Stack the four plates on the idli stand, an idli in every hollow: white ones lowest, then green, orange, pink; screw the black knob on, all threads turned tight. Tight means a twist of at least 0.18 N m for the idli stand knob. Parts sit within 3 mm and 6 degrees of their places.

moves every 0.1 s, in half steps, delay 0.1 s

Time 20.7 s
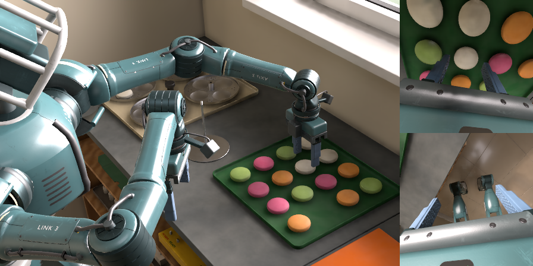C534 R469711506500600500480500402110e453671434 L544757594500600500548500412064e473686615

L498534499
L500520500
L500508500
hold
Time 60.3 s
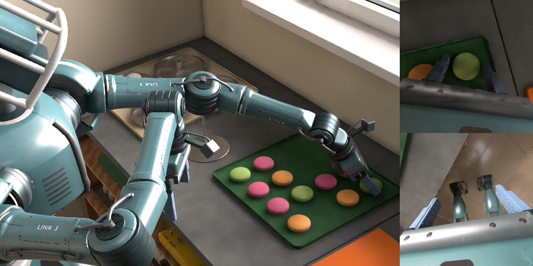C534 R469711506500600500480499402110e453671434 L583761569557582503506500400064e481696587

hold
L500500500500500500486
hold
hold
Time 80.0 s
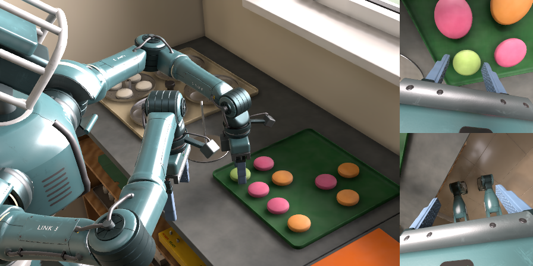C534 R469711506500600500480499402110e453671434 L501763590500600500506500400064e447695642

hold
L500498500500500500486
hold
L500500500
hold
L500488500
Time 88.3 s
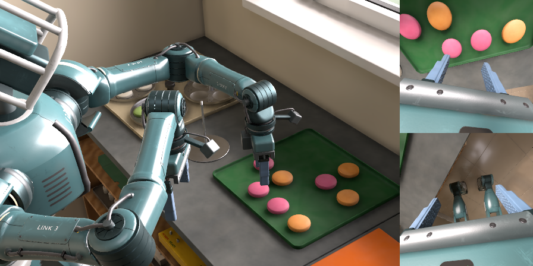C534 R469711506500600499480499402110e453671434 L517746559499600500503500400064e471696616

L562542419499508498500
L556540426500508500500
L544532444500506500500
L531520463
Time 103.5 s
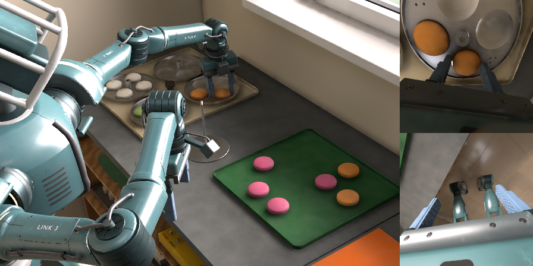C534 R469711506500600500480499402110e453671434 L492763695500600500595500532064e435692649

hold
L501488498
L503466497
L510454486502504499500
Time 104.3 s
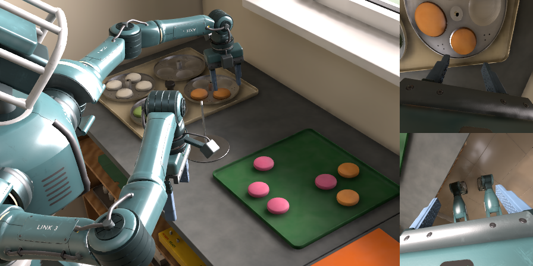C534 R469711506500600500480499402110e453671434 L500753684503600504599496516064e430688651

L561500421509536496500
L564500418508536494500
L562500419508536494500e522498494
L560500419510536494500e530502488
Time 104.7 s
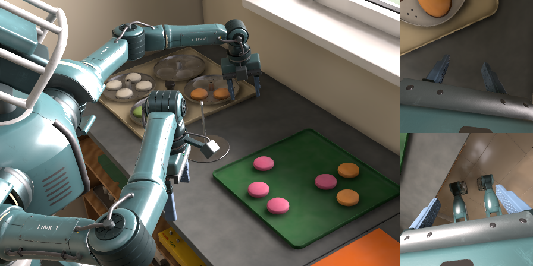C534 R469711506500600500480499402110e453671434 L512753669508599509599493492064e433689650

L562498417510536494500
L560502417509536496500
L562500417510536494500
L562500417510536494500
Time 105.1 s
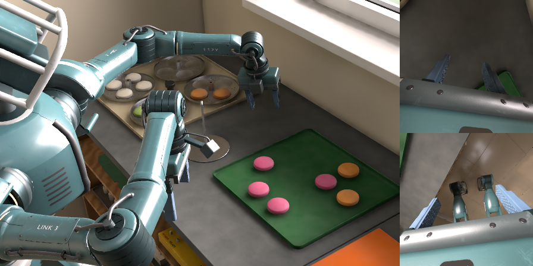C534 R469711506500600500480499402110e453671434 L527752648516598514592491461064e443691645

L562500417508536494500
L562500419508534494500
L562500419510534494500
L562500417509536496500
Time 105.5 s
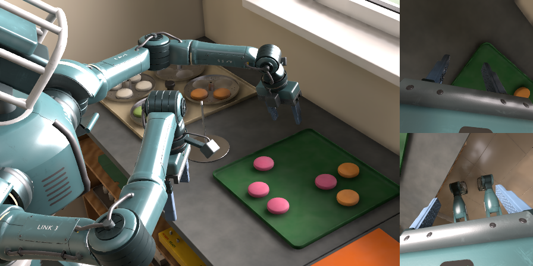C534 R469711506500600499480499402110e453671434 L540752630524596515577491437064e453694637

L562500417509536496500
L563500416510536494500
L561500415508536494500e548502447
L556502424508534494500e541500449
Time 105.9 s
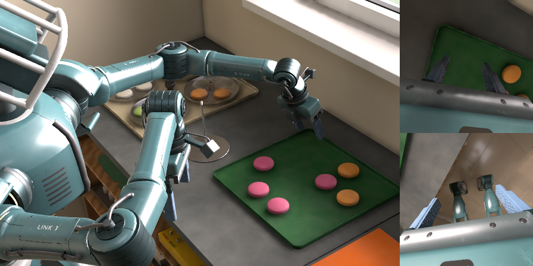C534 R469711506500600499480499402110e453671434 L552752613531594515559493420064e462695629

L549502435508534494500e533500455
L549506435510534494500
L554512424508530494500
L552516423505526495500
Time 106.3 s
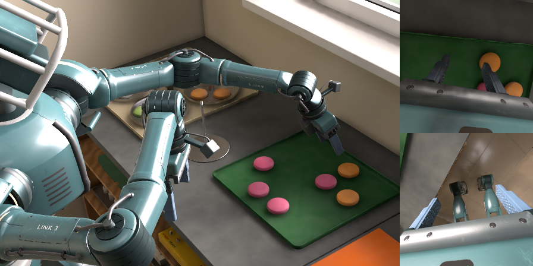C534 R469711506500600499480499402110e453671434 L566753595538592511534498406064e473696613

L541516441505520497500
L526510466505514497500
L510504486
hold
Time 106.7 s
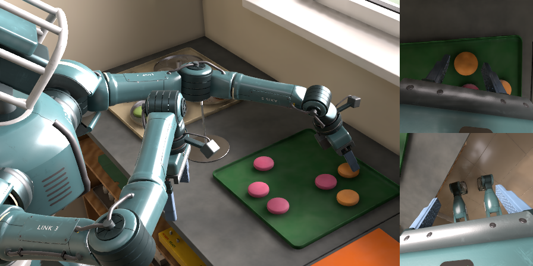C534 R469711506500600500480499402110e453671434 L572755586541591510523500403064e477698603

hold
hold
L502518501
L502534501
L500532500
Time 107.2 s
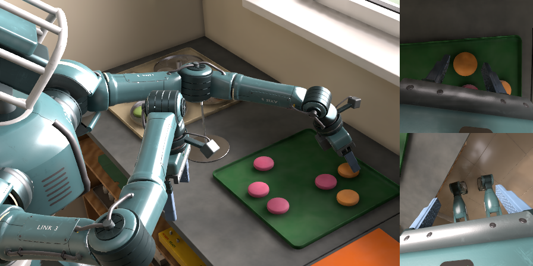C534 R469711506500600500480500402110e453671434 L572757586541591510523500403064e477698602

L500518500
L501508498
hold
hold
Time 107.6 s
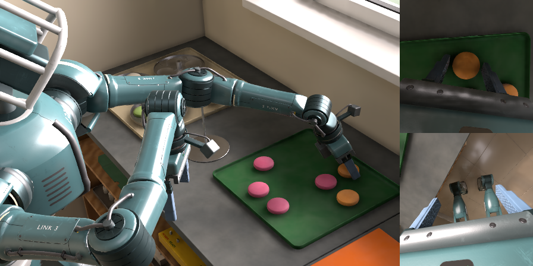C534 R469711506500600500480499402110e453671434 L572762586541591510523500403064e477700601

hold
L499500502500500500487
hold
L500500500
hold
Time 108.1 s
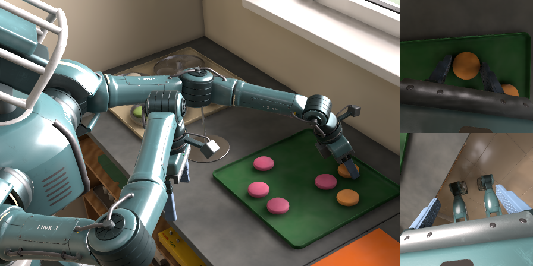C534 R469711506500600500480499402110e453671434 L572762586541591510523500403053e477700601

L500488500
L499466502
L489450518500498500500
L473448545500492500500
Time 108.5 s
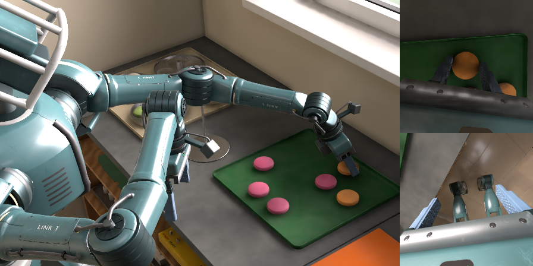C534 R469711506500600500480500402110e453671434 L572757587541591510523500403052e477698605

L457462573500486500500
L449482588500484500500
L444496592500484500500
L443500594500484500500
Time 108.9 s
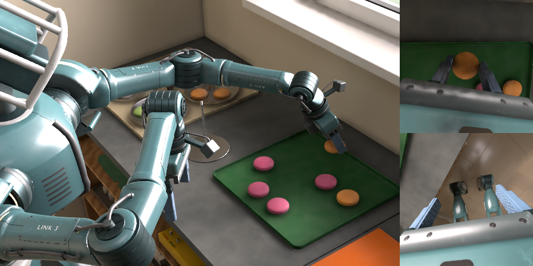C534 R469711506500600500480500402110e453671434 L563750601540590514532500405052e470695618

L444500592500484500500
L444500592500484500500
L443500594499484502500
L442498596499482502500
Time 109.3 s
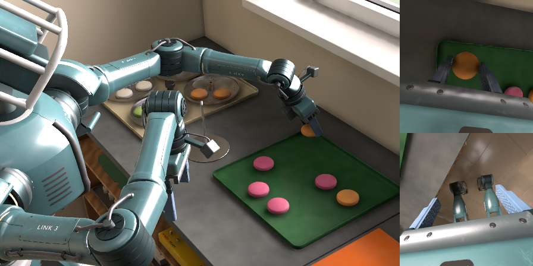C534 R469711506500600500480500402110e453671434 L551751621539590518543500410052e458694634

L444500592500482500500
L443500594500484500500
L444498592500484500500
L444498592500484500500
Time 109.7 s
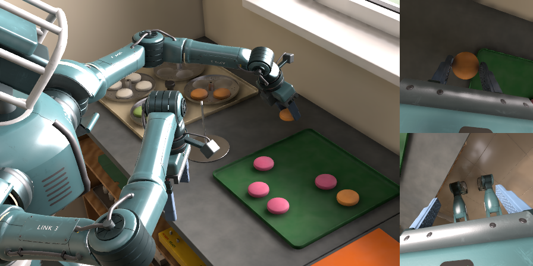C534 R469711506500600500480500402110e453671434 L537751645535591523556500417052e442691645

L444498592500484500500
L441500594502484501500
L441500596502482501500
L444500592500482500500
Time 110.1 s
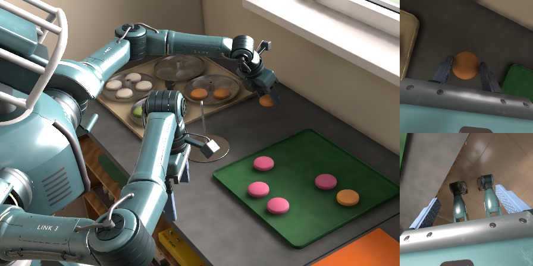C534 R469711506500600500480500402110e453671434 L526751663533590527565500424052e433689650

L444498592500484500500
L442498592500484500500
L442500592500482500500
L441500594500480500500
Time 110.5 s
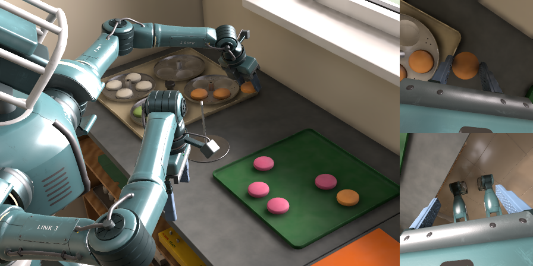C534 R469711506500600500480500402110e453671434 L513751684529591531574500433052e425686652

L442504592502482501500
L444508590502486501500
L449508581500488500500
L460508562500490500500
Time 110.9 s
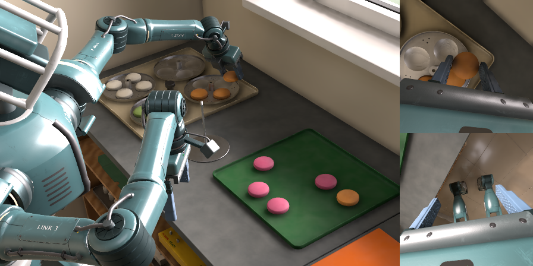C534 R469711506500600500480500402110e453671434 L501752704524591535582500443052e421685653

L477506539502494501500
L491504516
L499500502500498500500
hold
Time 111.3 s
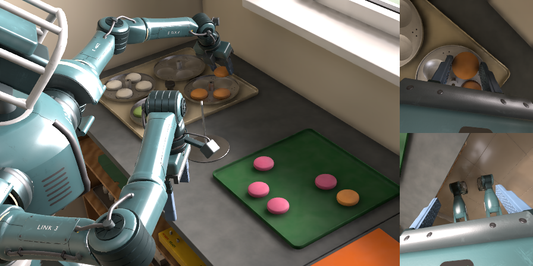C534 R469711506500600500480500402110e453671434 L495754714522591536585500448052e422685653

hold
L500500500
L500504500
L501524498
L501544496
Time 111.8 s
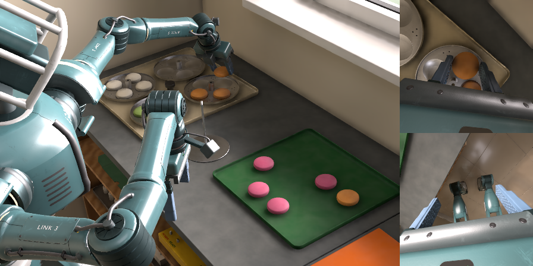C534 R469711506500600500480500402110e453671434 L495754714522591536585500448052e422686653

L501542498
L500526500
L500512500
hold
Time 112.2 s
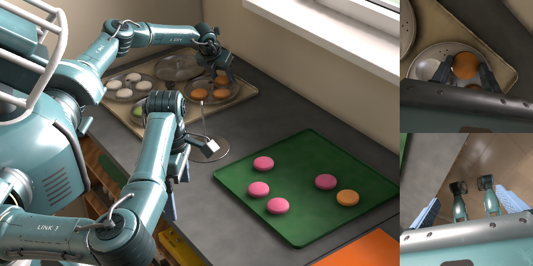C534 R469711506500600500480499402110e453671434 L495762713522591536585500448052e424687652

hold
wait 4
L500498500
hold
hold
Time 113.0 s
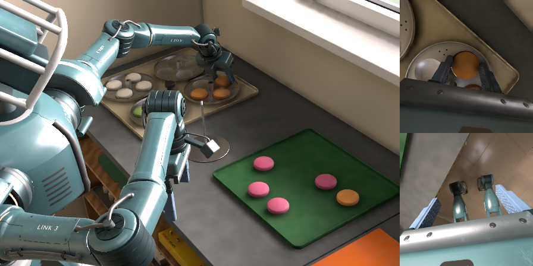C534 R469711506500600500480499402110e453671434 L495762713522591536585500448052e424687652

hold
L500500500500500500512
hold
hold
hold
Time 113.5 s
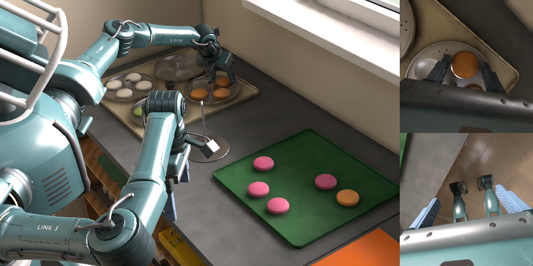C534 R469711506500600500480499402110e453671434 L495762713522591536585500448064e424687652

L501488498
L501468496
L510454480500504500500
L523456452500510500500
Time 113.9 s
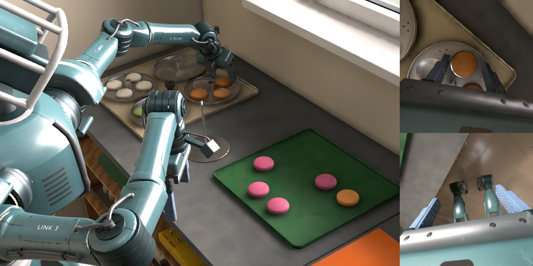C534 R469711506500600500480499402110e453671434 L495759713522591536585500448064e423686653

L535468427499514502500
L543486412498516501500
L547498405498518501500
L548502401499518502500
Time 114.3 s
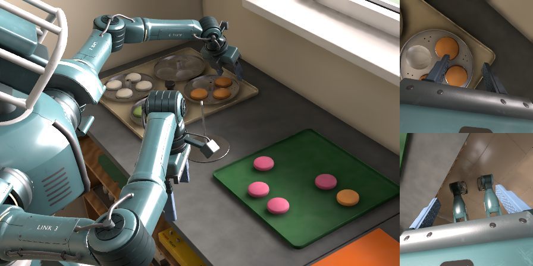C534 R469711506500600500480499402110e453671434 L503752696525591533579500439064e420684653

L548504401499518502500
L547502403498518501500
L547502403498518501500
L547502403499516502500
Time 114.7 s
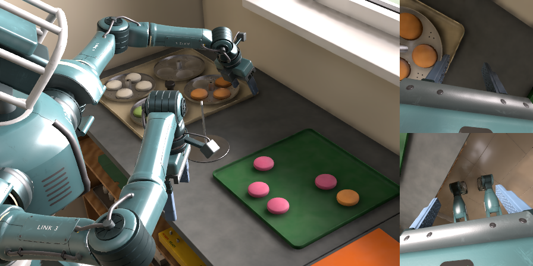C534 R469711506500600500480499402110e453671434 L513752674529591529570501428064e425686652

L548502401499516502500
Re499500502 L545500403498518501500e541510486
L545500403498518501500e546506484
L547500403498518501500
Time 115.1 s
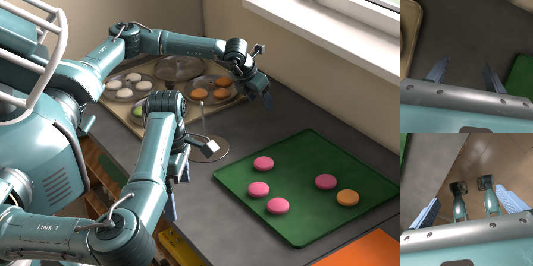C534 R469711506500600499480499402110e453671434 L522752655531592525561501421064e431688650

L546504401499518502500
L545502403499518502500
L545502404498516501500
L547502403498516501500
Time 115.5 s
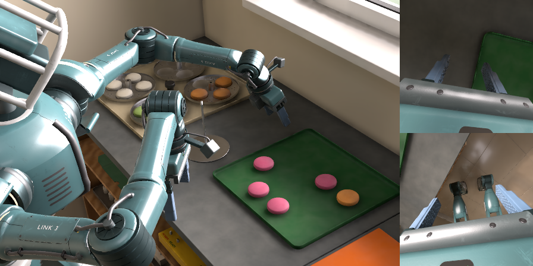C534 R469711506500600500480499402110e453671434 L532752633533592520550501413064e443691645

L545500403499518502500
L546500401499518502500
L545502403498518501500
L545502403498518499500
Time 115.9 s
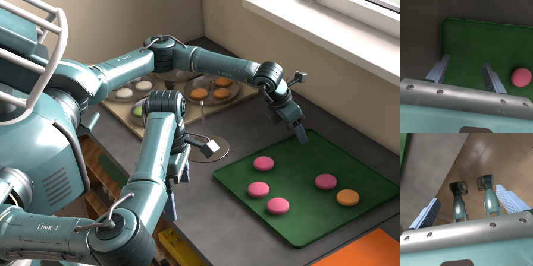C534 R469711506500600500480499402110e453671434 L544752609534593514536501407064e459695632

L543500402498518499500e553502442
L545500403499518502500
L545500404499518502500
L542504406498520501500
